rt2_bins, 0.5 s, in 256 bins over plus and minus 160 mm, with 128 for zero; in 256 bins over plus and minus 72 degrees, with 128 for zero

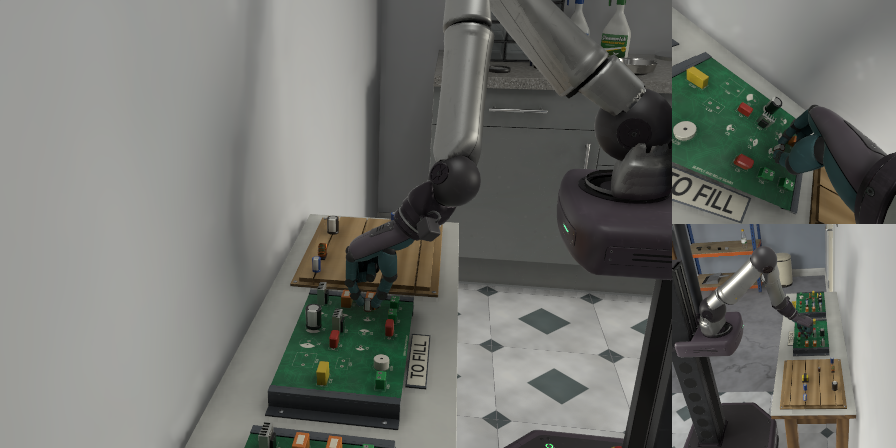R 458 165 48, 5 0 -100, 100 -1 5, 2, tips 15 34 124, 16 58 125, 7 45 64, -10 42 57, -22 41 52. Base. Camera 347 1111 586, 15 -91 -39, -99 -17 -1

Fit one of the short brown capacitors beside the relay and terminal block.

0 128 127 127 128 128 128 255 128 128 128 128 128 128 128 128 128 128 128 128 128 128 128 128 128 128
